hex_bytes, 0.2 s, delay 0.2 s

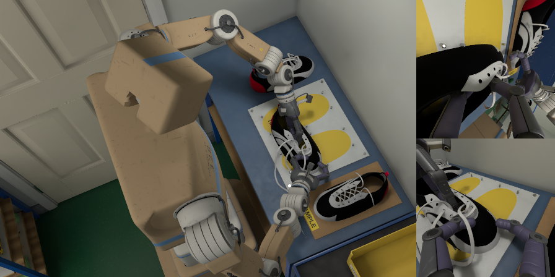R 157 1616 643, 36 47 81, 88 12 -46, 33, tips 0 -25 129, 0 25 131. L 109 1606 714, 22 71 -67, 35 -70 -63, 0, tips 0 6 147, 0 -4 147. Base. Camera 1660, -11 90 41, 99 12 0

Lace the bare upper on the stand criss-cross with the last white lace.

8098017FD800800800BA68007F780C8008008007FA8537F9775836872FFF800800800800800800800800800
